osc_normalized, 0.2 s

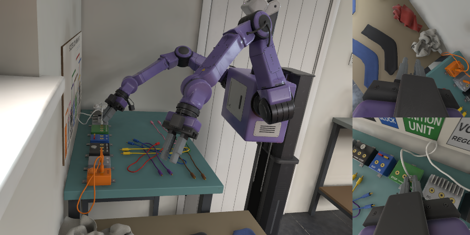R 693 -144 889, 52 46 -72, 67 -75 0, 10. L 466 445 993, 34 42 -84, 77 -64 -1, 20. Base. Camera 589 1173 1349, -17 -94 -31, -98 14 11

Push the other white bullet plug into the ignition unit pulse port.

[-0.007, 0.003, -0.059, 0.000, 0.000, 0.000, 1.00, 0.000, 0.000, 0.000, 0.000, 0.000, 0.000, 0.57, 0.000, 0.000, 0.000]
